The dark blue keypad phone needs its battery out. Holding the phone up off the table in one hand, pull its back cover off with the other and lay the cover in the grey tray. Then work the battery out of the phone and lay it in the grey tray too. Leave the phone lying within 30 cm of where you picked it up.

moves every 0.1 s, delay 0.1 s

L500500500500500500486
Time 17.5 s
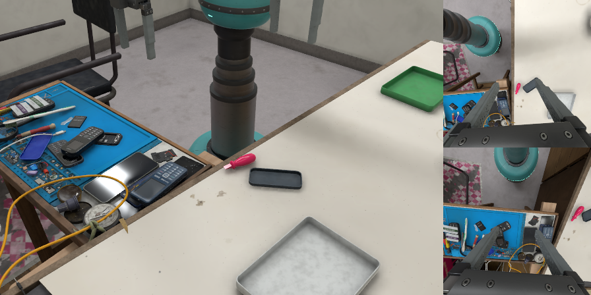C538 R455595460500600500576500435080e424533520 L537581447499600501576501435080e599531473

R499500501 L494503497
R498500502 L486507493
R496500503 L477511489499499500500
R495500504 L472513486499498501500e478485483
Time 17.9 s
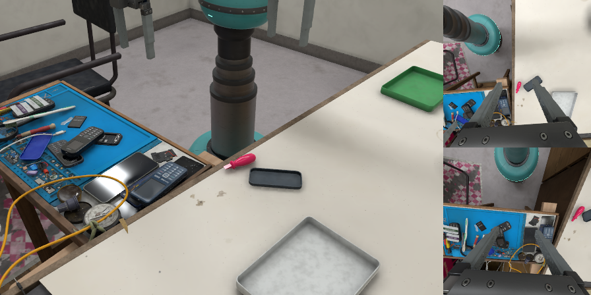C538 R455595460500600500576500435080e424533521 L535582445500600501576501435066e597531470

R494500505 L468515484499498501500e472475485
R494500505 L464516482499499501500
R494500505 L461518481499499501500
R494500505 L460518481499498501500
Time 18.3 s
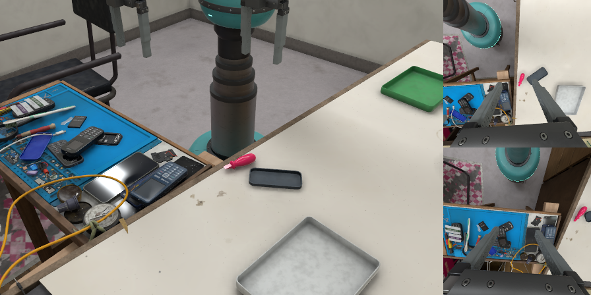C538 R452595462500600499576500435080e422533523 L519590438499600500577500437066e585522462

R494500506 L461518481498498501500
R493500506 L461518480498499502500
R493500505 L461518480499499502500
R494500505 L461517480499498501500
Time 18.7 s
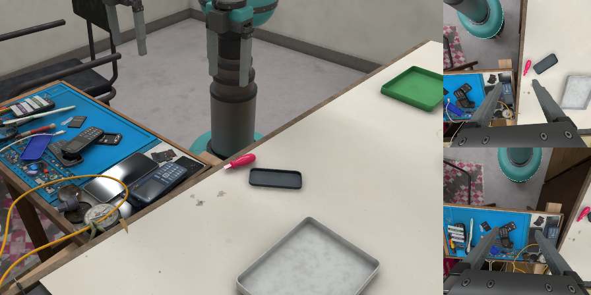C538 R449595465500600499576500435080e420533526 L502598430498600498579500438066e566516454

R494500506 L461517480498498501500e462514483
R494500506 L461517480e465519483
R494500505 L462518480498498502500e462517487
R493500505 L461518480e462519489
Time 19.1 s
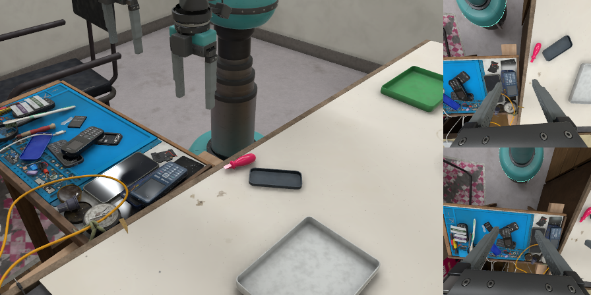C538 R447595467500600499576500435080e418533528 L488605422498600497580500440066e548521447

R494500506 L464517482499499501500e465522491
R496500504 L473513485499499501500e472518494
R497500503 L482508490e484513497
L491503495499499501500e494507498
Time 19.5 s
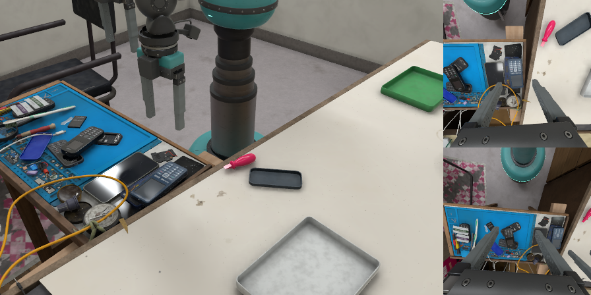C538 R444595469500600499576500435080e416533531 L472613415497600496581500442066e533529443

Le499502499
hold
hold
R500501500 L501500500
R500505500e500505500 L501505500e500505500
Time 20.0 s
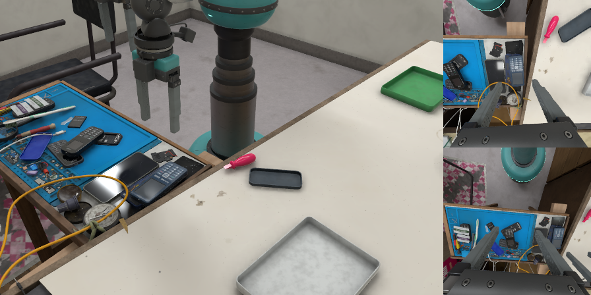C538 R444595469500600500576500435080e416533531 L471613414496600495582500443066e532531442

R500512500e501512500 L500512500e500513500
R500520500e500519500 L500519500e499520500
R500525500e500523500 L500524500e499523500
R500527500e499525499 L500527500e499525499
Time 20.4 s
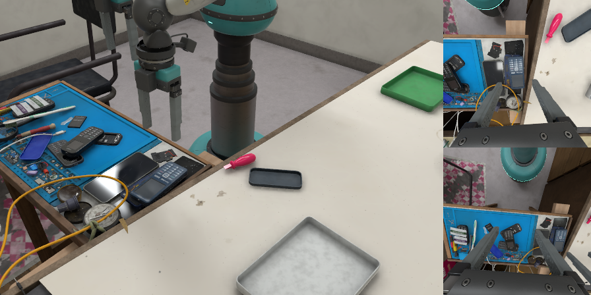C538 R444602469500600500576500435080e416538531 L471619414496600495582500443066e532536442

R500524500e500523500 L500524500e499523499
R500521500e500521500 L500522500e500521500
R500521500e500521500 L500521500e499521500
R500521500e500521500 L499521500e499522500
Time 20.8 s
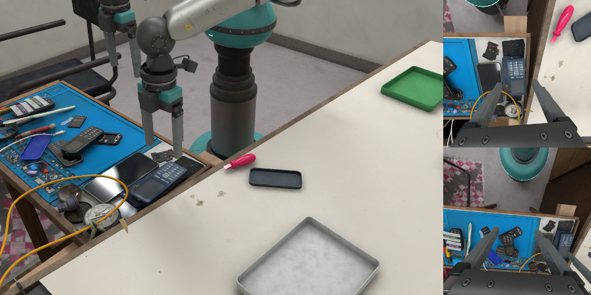C538 R444612469500600500576500435080e415548531 L471630414496600495582500443066e532546442

R500521500e500521500 L500521500e500522500
R500521500e500521500 L500521501e500522500
R500518500e500520500 L500518500e500520500
R500512500e501516500 L500512500e501516501
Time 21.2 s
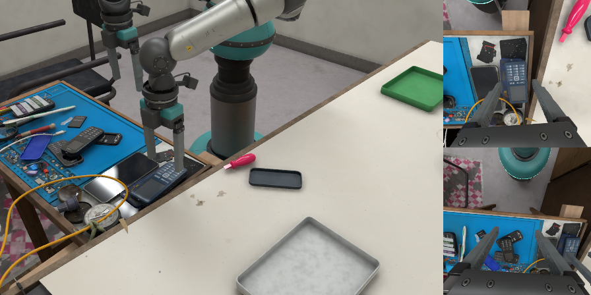C538 R444621469500600500576500435080e415557531 L471640414496600495582500443066e532556442

L500505500
R500501500
hold
hold
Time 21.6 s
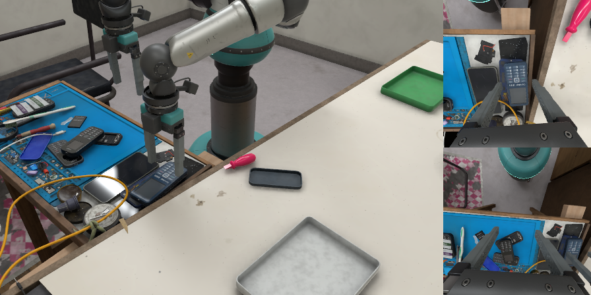C538 R444623469500600499576500435080e416561531 L471641414496600495582501443066e532560442

hold
L501504501496500502500
L502507502491500505500
L502509503488500508500
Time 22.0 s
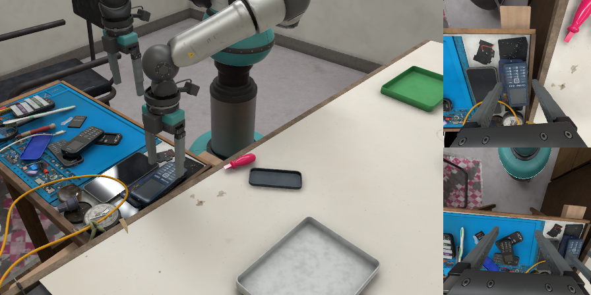C538 R444623469500600500576500435080e416561531 L471643414494599491582500443066e533559442

L501510503488500509500
L500511502489501508500
L499510500491501507500e508501499
L499508500495500504500e507506497
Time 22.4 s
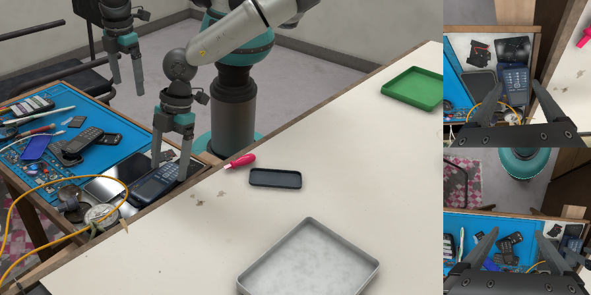C538 R444623469500600500576500435080e416561531 L471647415482595475581500442066e539556443

L500506500e504509496
L500504500499500500500
hold
hold
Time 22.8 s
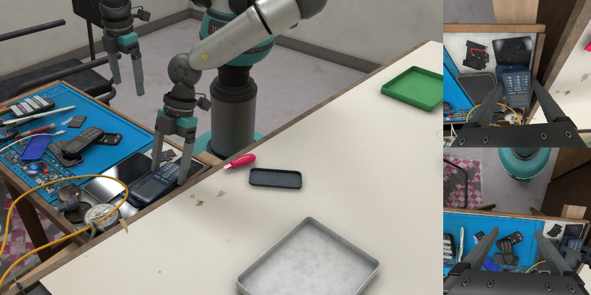C538 R444623469500600500576500435080e416561531 L471649415480594471582500442066e541558442

hold
hold
L500500500500500500460
L500500500500500500460
L500500500500500500460
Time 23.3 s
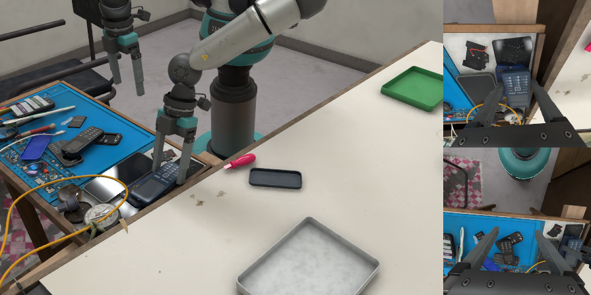C538 R444623469500600500576500435080e416561531 L471649415480594471582500442056e541558442

L500500500500500500490
L499496501500500500490
L498488502500501500490
L494481508500502500500
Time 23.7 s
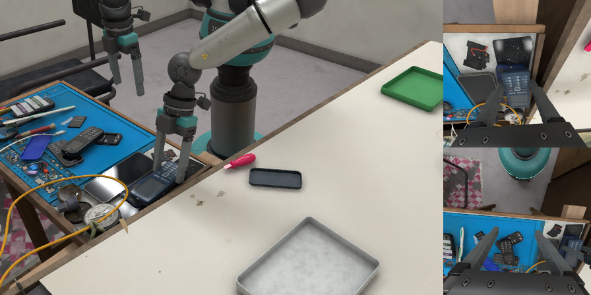C538 R444623469500600500576500435080e416561531 L471648416480594472582500442055e541558442

L490478516500503500500
L484482524500504500500
L481490528500504500500e489497502
L481501528500503500500e486505499
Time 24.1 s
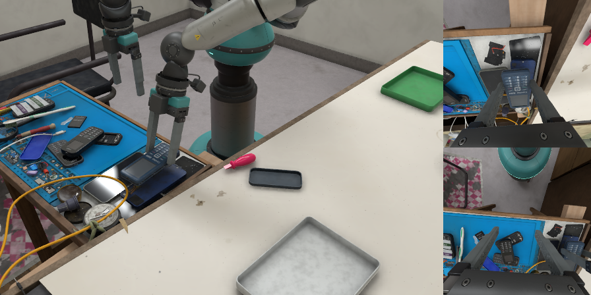C538 R444623469500600500576500435080e416561531 L466640423479594472579500438055e540553444

L482511526500503500500e482507498
L486516521500503501500e484510497
L492517512500503501500e491512496
L497513504e497511496
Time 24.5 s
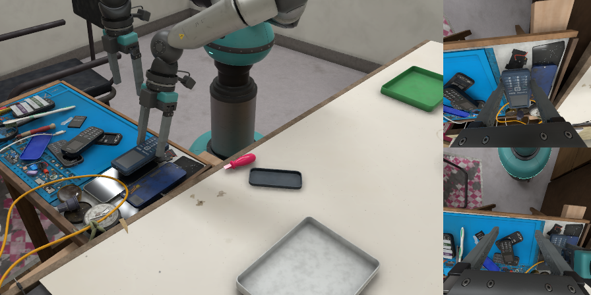C538 R444623469500600500576500435080e416561531 L459645434477594473576500435055e533556444

L499506501e499505498
hold
hold
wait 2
L500500500
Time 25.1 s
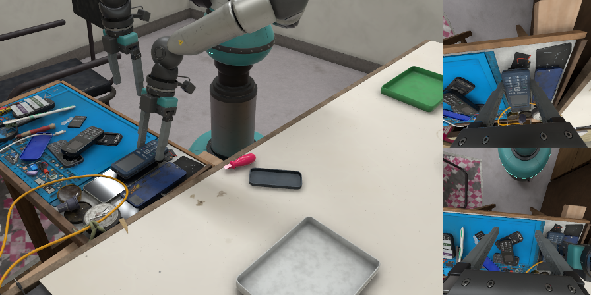C538 R444623469500600500576500435080e416561531 L459647434477594474575500434055e532559443

L500502500
L500504500
L500504500
L500504500
L500504500
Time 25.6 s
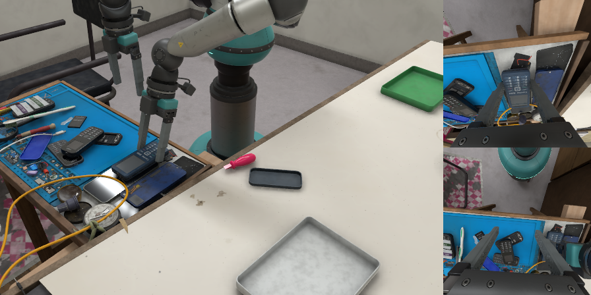C538 R444623469500600500576500435080e416561531 L459648434477594474575500434055e532559443

L500504500
L500500500
hold
hold
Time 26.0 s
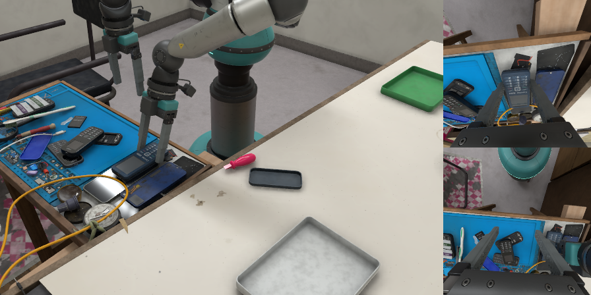C538 R444623469500600500576500435080e416561531 L459649434476594474575501434055e532559442

hold
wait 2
L500500500500500500511
hold
hold
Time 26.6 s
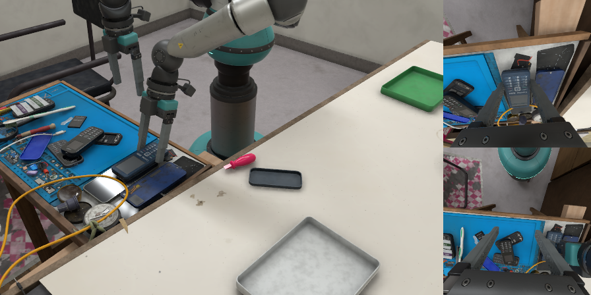C538 R444623469500600500576500435080e416561531 L459649434477594474575500434057e531559442

hold
L501494499
L502484499
L505472496
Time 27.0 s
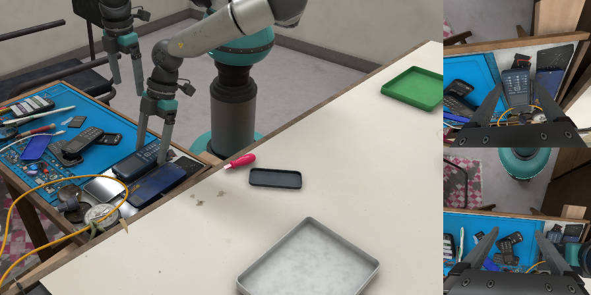C538 R444623469500600500576500435080e416561531 L459648434477594474575500434066e532559443

L510463492
L518462487e529490503
L525466482501500499500e535495502
R502500495500500500486 L530473477e537500502
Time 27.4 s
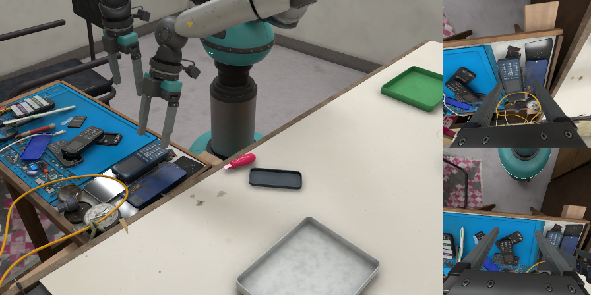C538 R444623469500600500576500435080e416561531 L463634430476594474575500434066e541554444

R506500486 L533479474e537504502
R511502475499500501500 L536485473
R514503465 L537489472
R516505460499500501500 L537493472
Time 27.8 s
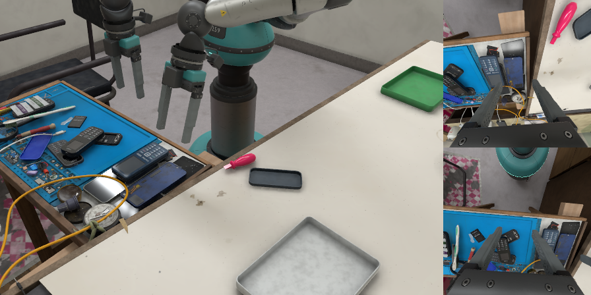C538 R446624464499600499576500435066e419562526 L477624420477594474575500434066e557555445

R517507459499501501500 L538496471
R516510460498501502500 L534498475
R515514461 L525499481
R514520464498500501500 L514500489
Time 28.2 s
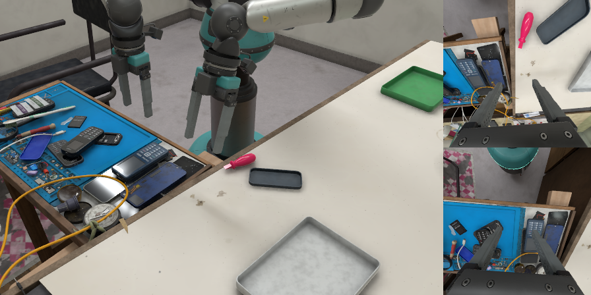C538 R454627446498600498575500434066e432566511 L493622408476594474575501434066e570560447

R512527469498500501500 L506500495
R508529478
R504525488499500501500
R501517495
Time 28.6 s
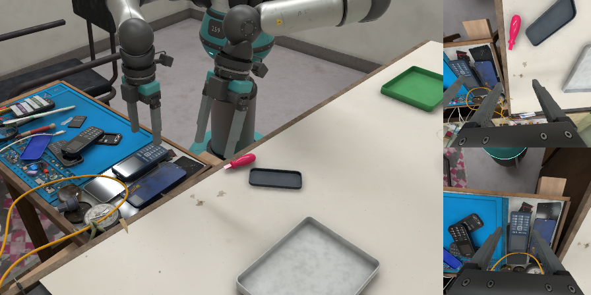C538 R459636434497600497575500434066e446575501 L497622405477594474575500434066e573562448

hold
R500501500499500500500
hold
hold
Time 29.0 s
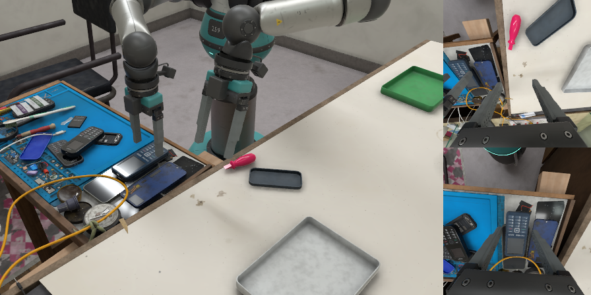C538 R460642432496600496575500434066e447577501 L497622405477594474575500434066e572562448

hold
R500505500501500501500
R500510500502499502500
R500512500502499502500
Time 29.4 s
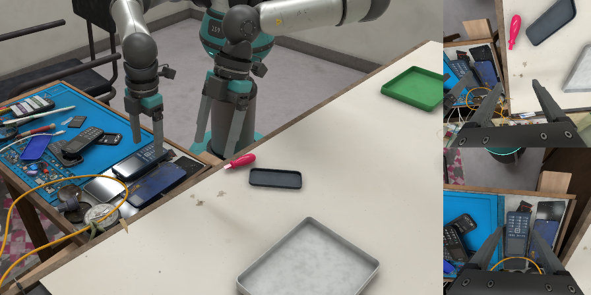C538 R459642432496600496575501434066e447578501 L496622405477594474575500434066e572562448

R499511500
R500508500
R500504500
R500502500
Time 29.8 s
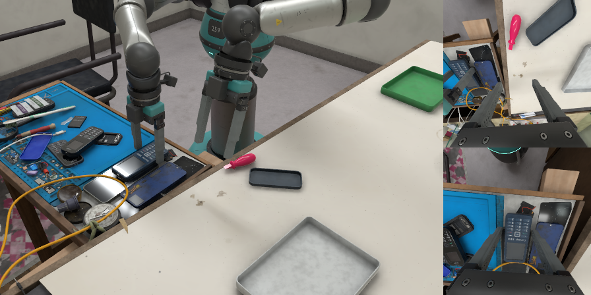C538 R459647432494600498576503435066e449580500 L496622405477594474575500434066e572562448

R500501500
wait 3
R501501500
R501501500501500500460
R501501500501500500460
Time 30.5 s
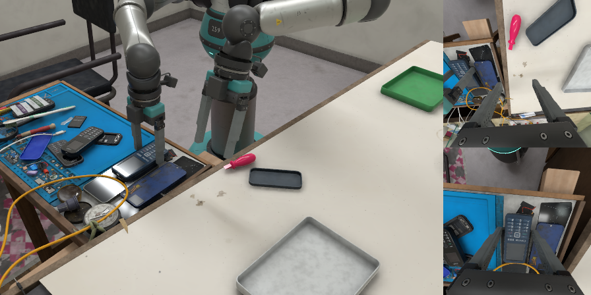C538 R459647432494600498576503435066e449581500 L496622405477594474575500434066e572562448

R500500500500500500460
R500500500500500500460
R500498500500500500490 L500500501501500500500
R500489500500500500490 L503499505502500502500
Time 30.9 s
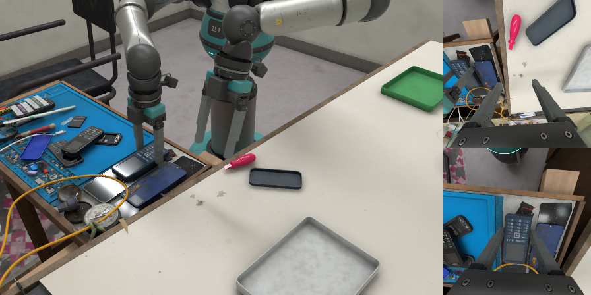C538 R460647432494600498576503435055e450581499 L496622405477594474575500434066e572562448

R499478501499500499490 L506497511504499505500
R501475500496500494500 L509496518506499508500
R502477500492499489500 L510495522507499510500
R503479500490499487500 L511494524508499510500
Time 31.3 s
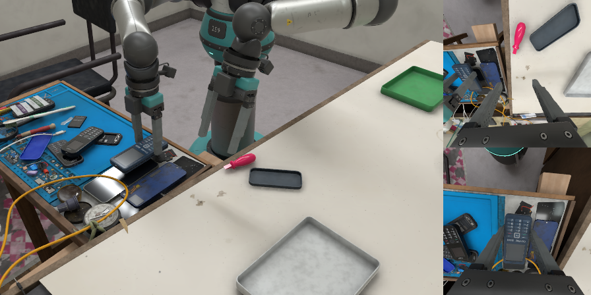C538 R460640432498600496576499435055e446577501 L499620409471593479575509435066e578565450

R503479501489499486500 L511492524509499510500
R503479501489499485500e468493522 L510491524509499510500
R503479502490499485500e471497523 L508491524508499511500
R503479503490499486500 L507490524508499511500
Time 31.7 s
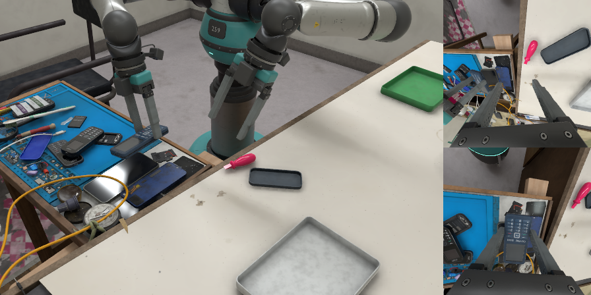C538 R461632433515597483575477438055e432574510 L503617418458590488574526438066e589577455

R503480504490499486500 L506489524509499510500
R502479505489499486500 L504487524509499510500
R502480506489499486500 L502485524509500510500
R502479506490499486500 L500484524509500510500
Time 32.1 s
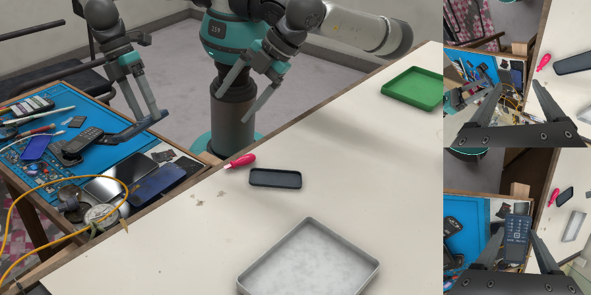C538 R462622434538586467567450445055e420575519 L506612430443582499568547444066e595589460

R502480507490499486500 L497483522508499511500e506514509
R502480507490499486500 L493482521508499511500
R501480508489499486500 L490481519509499510500
R501480509489499486500 L486480516508499510500
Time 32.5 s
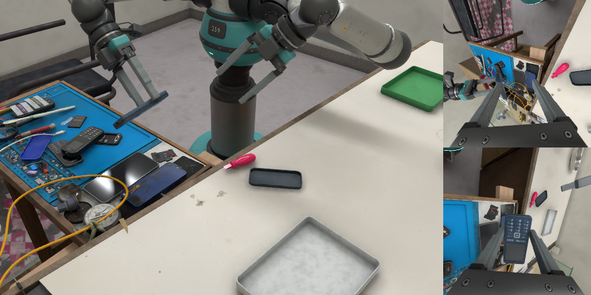C538 R463615437553573457557431454055e412581529 L505605438432573506561562451066e598596463

R501480510490499486500 L484480515508499511500
R501480511490499486500 L481481513508499511500
R501480511489499486500 L480482510508499511500
R500481511489499486500 L478483509508499511500
